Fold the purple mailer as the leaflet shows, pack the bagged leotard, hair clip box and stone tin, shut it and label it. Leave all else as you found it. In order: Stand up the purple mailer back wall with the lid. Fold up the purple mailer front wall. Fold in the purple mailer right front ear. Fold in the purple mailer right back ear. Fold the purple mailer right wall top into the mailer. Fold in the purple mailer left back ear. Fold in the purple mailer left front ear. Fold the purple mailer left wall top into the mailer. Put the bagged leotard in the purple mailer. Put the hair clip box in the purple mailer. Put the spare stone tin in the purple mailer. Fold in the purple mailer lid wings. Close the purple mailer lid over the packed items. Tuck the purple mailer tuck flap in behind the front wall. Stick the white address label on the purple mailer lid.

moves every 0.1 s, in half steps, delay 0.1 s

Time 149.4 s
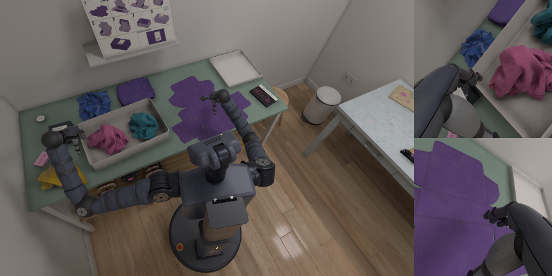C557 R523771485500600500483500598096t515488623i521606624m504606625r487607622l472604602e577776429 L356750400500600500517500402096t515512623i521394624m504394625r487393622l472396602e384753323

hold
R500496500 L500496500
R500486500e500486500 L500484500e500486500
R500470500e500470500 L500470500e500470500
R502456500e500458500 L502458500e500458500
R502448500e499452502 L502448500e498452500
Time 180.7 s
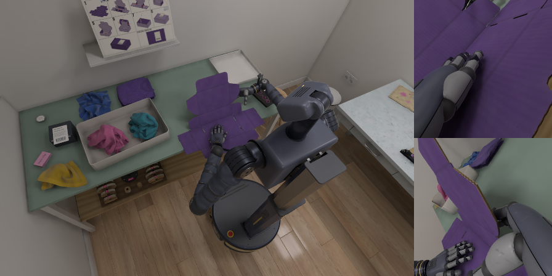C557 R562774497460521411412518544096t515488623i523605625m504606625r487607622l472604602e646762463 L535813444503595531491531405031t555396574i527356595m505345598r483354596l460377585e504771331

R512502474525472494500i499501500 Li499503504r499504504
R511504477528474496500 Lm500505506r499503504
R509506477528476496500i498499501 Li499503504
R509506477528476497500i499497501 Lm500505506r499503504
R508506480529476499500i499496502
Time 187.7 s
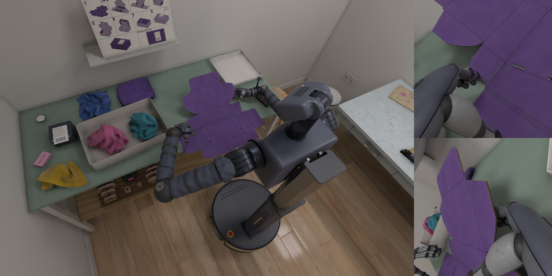C557 R555781511429503430433525570096t515488623i521606624m504606625r487607622l472604602e642768457 L485788439523597504494506400096t518511623i521394624m504394625r487393622l471395602e468732334

hold
hold
L500504500t500498501i500502501m500502500r500502500l500501501
L500508498t500495501i500505501m500505500r500504500l500503502
L499510496t500495501r500504500l500502501
L499510496t500495501i500505501m500504500r500503500l500501501
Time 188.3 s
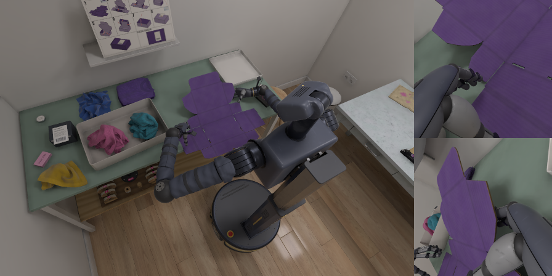C557 R555781511429503430433525570096t515488623i521606624m504606625r487607622l472604602e642768457 L485789439523597504494506400096t515509624i521398625m504397625r488397622l472398603e468733334

L500510498498502500500t500495501m500501500r500503500l500503502
L500510498t500489502i500505501m500503500r500505500l501505503
L500510498t500497500i500501500m500501500l501502501
L499510496t500490501i500505501m500504500r500505500l500504502
L499510496t499502499i500501499m500504500r500502500l500502501
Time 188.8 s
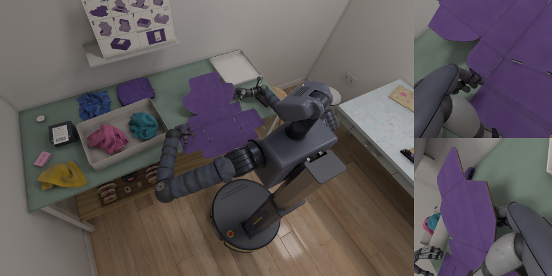C557 R555781511429503430433525570096t515488623i521606624m504606625r487607622l472604602e642768457 L485792438523597503493505400083t516500625i521403626m504401625r488403622l472401605e469733334

L498510499500502500500t499499499i500502499m500505500r500504500l500504502
L500508498i500501499m500505500r500504500l500503501
L500508498t500497500i500504500m500505500r500504500l500504502
L499512496t500495500m500502500r500503500
R501498496 L500518498t501485500i500508501m500504500
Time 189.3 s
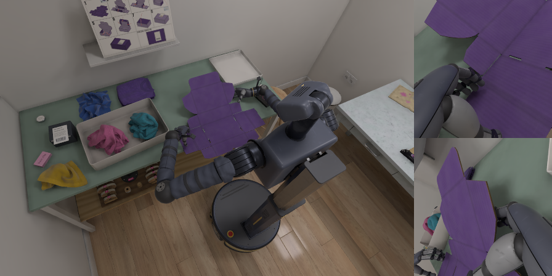C557 R555781511429503430433525570096t515488623i521606624m504606625r487607622l472604602e642768457 L484794438523597503493505400074t515497625i521408625m504409625r488409622l472407608e469734334

R505494476502496501500 L500528500t500498500i500502500m500502500
R510488455504490501500 L500536500t500504500
R513480450508480500500 L501530496t499507499
R514478456512472499500e521494511 L503530493t498507500
R514478462513468495500
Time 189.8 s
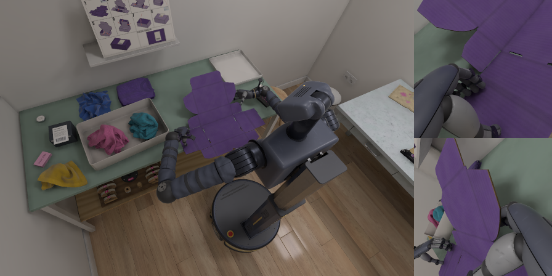C557 R559777501436507423426522563096t515488623i521607624m504606625r487607622l472604602e647769455 L484797438522598503493505400065t516491624i521411625m504411625r488410622l472408608e470736335

R514480464515468492500i501499501 L500528492t498509500
R515484470519468493500 Lt497509500
R514490472521470493500 Lt496509500m499500500
R511496475523472493500i500499500 L502528491t496510500
R507500478525474494500 Lt495511500
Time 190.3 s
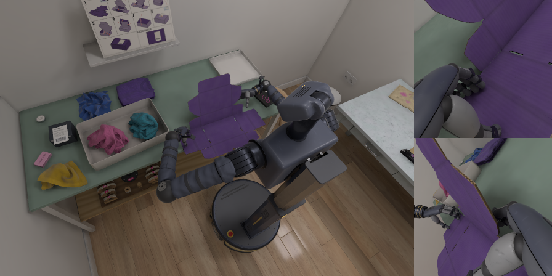C557 R564774492461524411412518543096t515488623i522605624m504606625r487607622l472604602e650764460 L484797438522598502493504400066t517492624i521411625m504411625r488410622l472408608e470736336

R505502478527476494500 Lt495512500
R505504478527476494500i500503499 Lt495512499
R505506478528476496500 Lt494513499
R503506479529476499500i499504499 Lt494513498
R503506479529476499500
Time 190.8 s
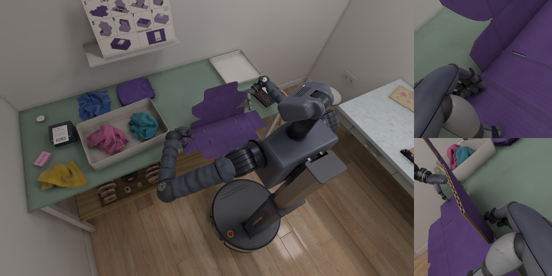C557 R568776487483548414404513526096t515488623i521605625m504606625r487607622l472604602e650762463 L484797439522598502493504400068t517494625i521411625m504411625r488410622l472408608e470736336

R503506479527478500500i500502499 Lt493513498
R501508479527478500500
R501510479528478497500i501500500 Lt493510498
R502508481530478497500i500499501 Lt497498500i500502500m500501500
R504508481530478497500 Lt500487500i500505500m500502500
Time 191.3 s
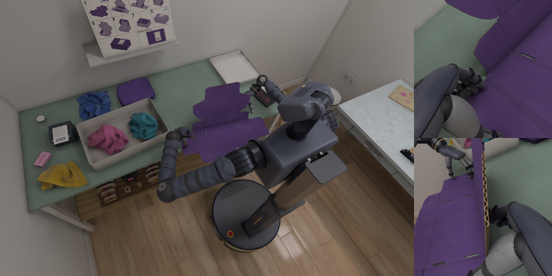C557 R570779481500570428401508509096t515488623i521608623m504606625r487607622l472604602e652760465 L484797438522598502493504400075t515501624i521411625m504411625r488410622l472408608e470737336

R503510479530480497500i501497501 L500528492t500479500i500509500m500504500
R503514479530480495500i501497501 Lt500478500
R498514484529480493500 Lt499483500i500502500m500504500
R493514489527478494500 Lt499490501i500496500m500501501
R489516490525480492500i501501500
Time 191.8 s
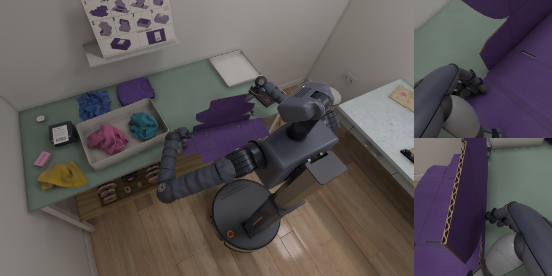C557 R572782477514587452401512492096t515488623i520604625m504606625r487607622l472604602e653759466 L484797437522598502493504400067t517497624i521419625m505412624r488409622l472408608e470736335

R489516488523482493500i501502499 Lt498493501i500496500
R491518490517488494500 Lt498493500i500497500
R495520489510492498500i502502499 Lt498494500m499498500
R497524488506494499500 Lt498495500i500498500
R500524490504496499500 Lm499498501
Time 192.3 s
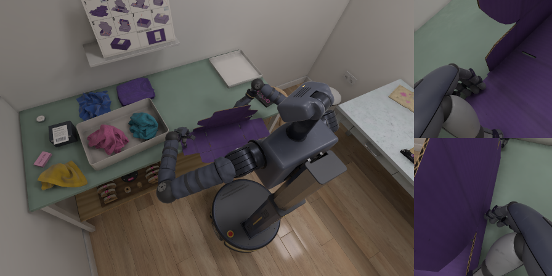C557 R571786475522592469403518483096t515488623i520606623m504606625r487607622l472604602e652759466 L484797438522598502493504400070t517499624i521413625m505413624r488410622l472408608e470736335

R500524490503496497500i502499501 Lt498496501
R497524488503494497500i502498501 Li500499500
R496518491 L501528496
Ri502497501
Ri501497501
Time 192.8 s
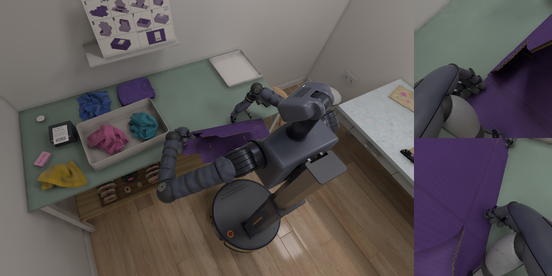C557 R571790473523594473403518481096t515488623i522607623m504606625r487607622l472604602e653760464 L484797438522598502493504400071t517499624i521412626m505414625r488410622l472408608e470736335

Lm499497500
Ri501496501
hold
Ri501495501
Ri501493502 Lt498495500
Ri500492503 Lm500499501
Ri500490503
R500506500i500488503 L503528497
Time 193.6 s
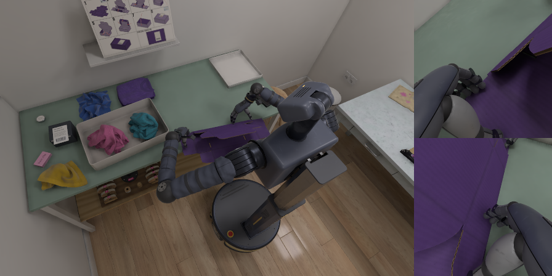C557 R571790473523594473403518481096t515488623i521606624m504606625r487607622l472604602e653760464 L484797438522598502493504400072t517499624i521412626m504412624r488410622l472408608e470736335

Ri501488503
R500506502i501490503 Lt498496501
Ri501491502
Ri501491502 Lm499498501
hold
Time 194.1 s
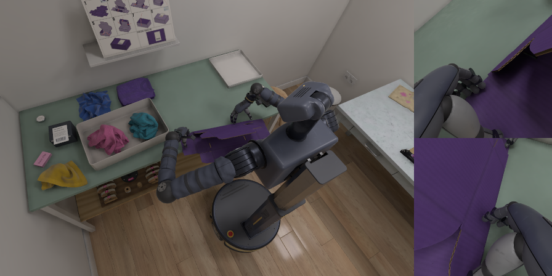C557 R571790473523594473403518481096t515488623i521597626m504606625r487607622l472604602e653760464 L484797438522598502493504400072t517499624i521412626m505413625r488410622l472408608e470736335

hold
Ri501495501
hold
Ri501496501
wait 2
Ri501497500
hold
R498504500500500498500i501498500
Ri500495502 L501528496
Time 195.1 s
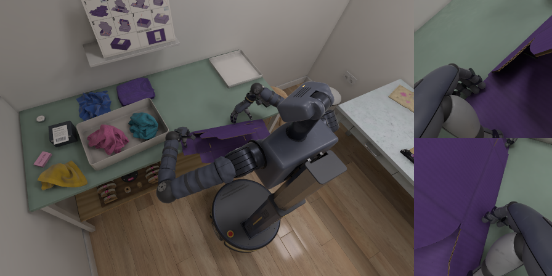C557 R571790473523594473403518481096t515488623i521598626m504606625r487607622l472604602e653760464 L484797438522598502492504400072t517499624i521412626m505413625r488410622l472408608e470736335

hold
Ri501497501 Lt498495500
Ri501499500
Ri501501499
Ri501504499
Ri501506498
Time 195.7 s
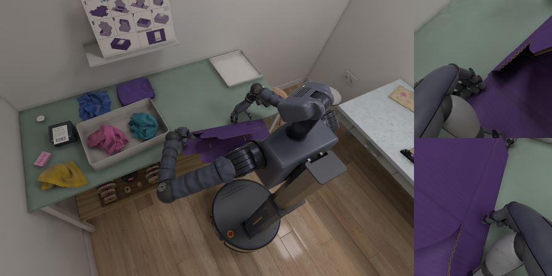C557 R571790473523594473404518481096t515488623i520597627m504606625r487607622l472604602e653760464 L484797438522598502493504400072t517499624i521412626m505413625r488410622l472408608e470736335

Ri501508497
Ri502509497
Ri502510497
R496504501i502511496
Ri502510496 Lt498496501
hold
Ri501507497
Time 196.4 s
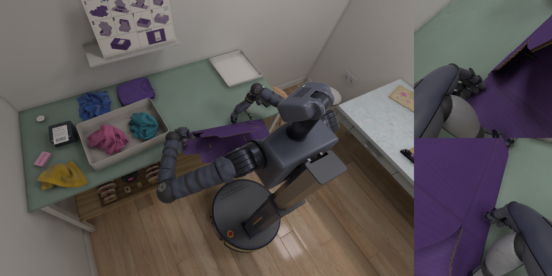C557 R571791473523593473404519481096t515488623i521604625m504606625r487607622l472604602e653760464 L484797438522598502493504400072t517499624i521412626m505413625r488410622l472408608e470736335

hold
hold
Ri501506497 Lt498494500m499498500
Li500501500
hold
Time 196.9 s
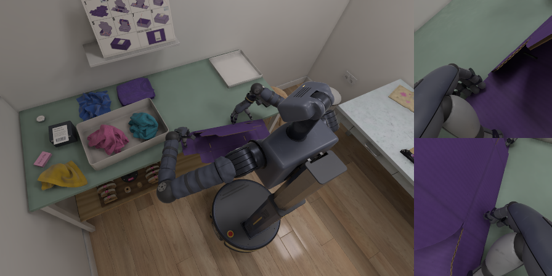C557 R571791473523593473404518481096t515488623i521606624m504606625r487607622l472604602e653760464 L484797438522598502493504400072t517499624i521412626m505413625r488410622l472408608e470736335

hold
Ri502506498 Li500499500
Lt498495501
hold
Lt498496501
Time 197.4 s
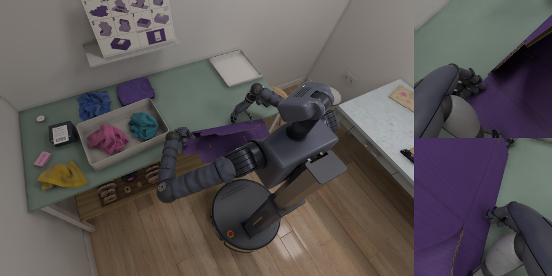C557 R571791473523593473404518481096t515488623i521609623m504606625r487607622l472604602e653760464 L484797438522598502493504400072t517499624i521411626m504413624r488410622l472408608e470736335

Ri502501500
hold
Ri502500500 Lt499494500i500501500
R497500503i501499501 Lt499492500
R495482512494504499500i501498501
R495464522487508499500i501497501 Lt498493501
R498464525480512503500i501498501 Lt498495501
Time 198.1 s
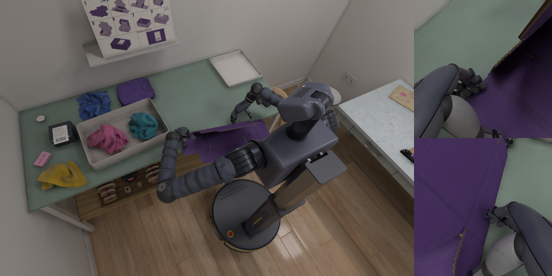C557 R571786475522592468403518484096t515488623i521608623m504606625r487607622l472604602e652759466 L484797438522598502492504400071t517498624i521412626m504412624r488410622l472408608e470736335

R503476522474516504500i501498501 Li500499500
R506484517473518506500
R504488516471520507500 Lt498495500
R497490521468520503500i500499500
R490490527467520502500
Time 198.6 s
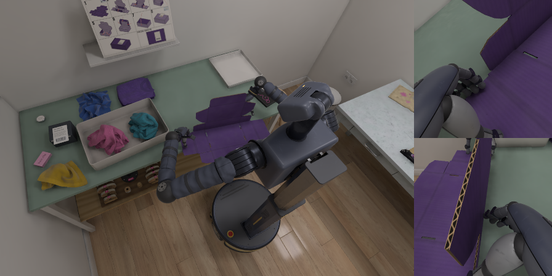C557 R572781478511583445401510496096t515488623i522606624m504606625r487607622l472604602e653760465 L484797438522598502493504400072t517499624i521411626m504412624r488410622l472408608e470736335

R486490530468520503500i499500500 Lt498496501
R488492527470522503500i499501500
R490492527470524503500
R491492525471524501500
R492496529471524501500 Lt498494500
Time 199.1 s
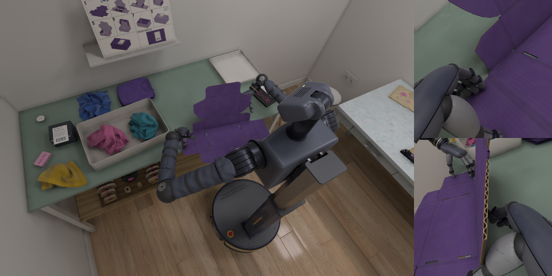C557 R569777484495563423401508514096t515488623i521606624m504606625r487607622l472604602e650760465 L484797438522598502493504400072t517499624i521411626m504413624r488410622l472408608e470736335

R492500535471524499500 Lt498493500i500501500
R491502539471524499500
R494500543471524501500 Lt498494501
R501500547470524503500
R505500548472522504500 Lt498495501i500499500
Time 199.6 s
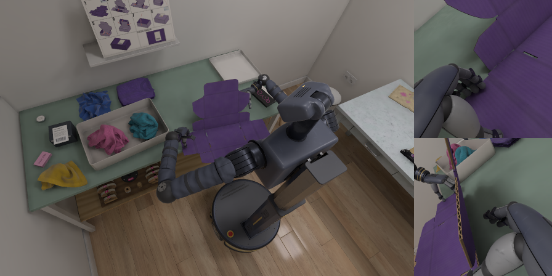C557 R568776493476540412406514532096t515488623i521606624m504606625r487607622l472604602e648760465 L484797438522598502493504400072t517499624i521412626m504412624r488410622l472408608e470736335

R501500531484514504500
Lt498495500
R497502503500500500500
hold
hold
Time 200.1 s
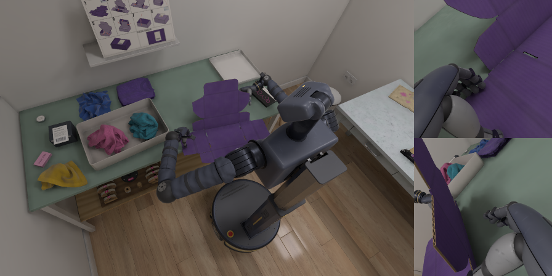C557 R568775498467530410409515538096t515488623i521606624m504606625r487607622l472604602e647760466 L484797438522598502493504400072t517499624i521411626m504412624r488410622l472408608e470736335

hold
Lt498496501
R494504501
R493504504
hold
Lt498495500
Lt498493500i500501500
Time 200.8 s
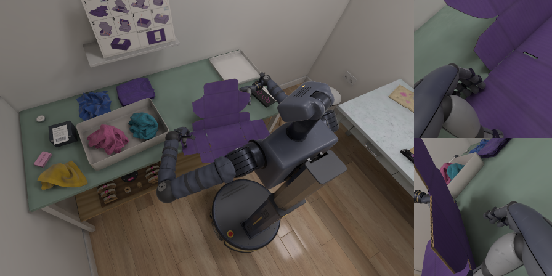C557 R568775498467531411409515538096t515488623i521606624m504606625r487607622l472604602e647760466 L484797438522598502493504400072t517499624i521412626m504412624r488410622l472408608e470736335

hold
L503520495503510497500t498488501i500504500m500501501l500501500
L505508495503524497500
L505500495501532496500t498487501i500504500m500504501r500501500
L503492497501534496500t497491500m500503500r500501500
R504502489496508501500 L504500499501526498500t498497500i501500500m500501500
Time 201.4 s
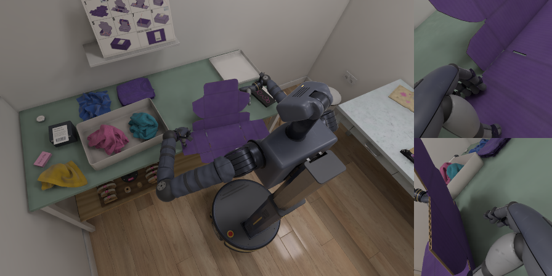C557 R567775499468530410409516538096t515488623i521606624m504606625r487607622l472604602e647760466 L485797436524597497472504404057t516487625i521417626m504415625r488410622l472409608e469737338

R510502465490522502500 L502522500502514500500t499507500i500496500m500498500r500502500l500501501
R514500447484530504500 L501528498502504500500i500496500
R513500443483534506500 L503528493t498507500r500501500
R510502446483534506500 Lt498508500
R508504447482534504500 Lt498509499
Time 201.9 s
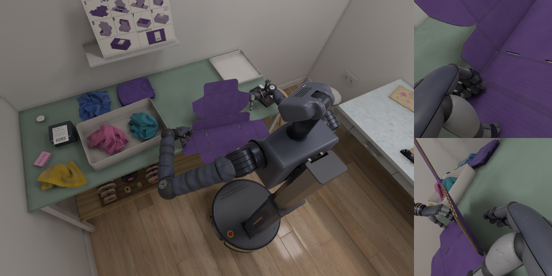C557 R570775487444518419421519559096t515488623i521606624m504607625r487607622l472604602e662771447 L485797437523597496467504406061t517489625i521413626m504413625r488412622l472410609e470739340

R509500451490520502500 Lt497510499
R509496461505496497500 L502528491
R507496470517478492500 Lt496511500
R506498474520472491500 Lt496512500
R506498474522472491500 Lm500499501
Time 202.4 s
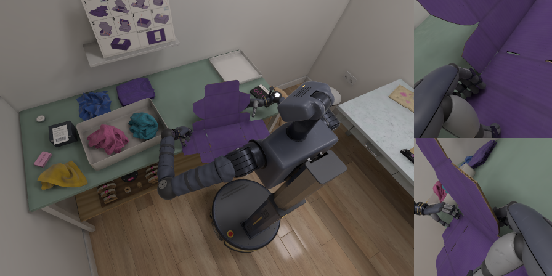C557 R573774476447525419420517557096t515488623i521606624m504606625r487607622l472604602e669772441 L485797437523597497467505406062t517490624i521413626m504413625r488412622l472410609e470739340

R504500474524474488500 Lt495513500
R500504475526476490500
R499506478529476491500 Lt495514500
R501508477529474491500i500499501 Lt494515499m500498500
R499506478529474493500 Lt494515498m500498500
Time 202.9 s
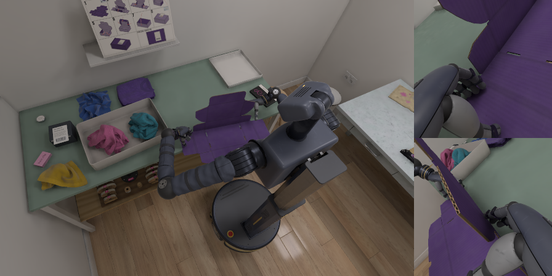C557 R576777469472552419409512539096t515488623i521606624m504606625r487607622l472604602e670768447 L485797438523597496467504406063t516491625i521413626m504412626r488412622l472410609e470739340

R499508478528476496500 Lt494516498
R499508478530478495500 Lt494516498
R499510478529478493500 Lt494517498
R499510478529476491500 Lm500500499
R499510478529476491500i500499501
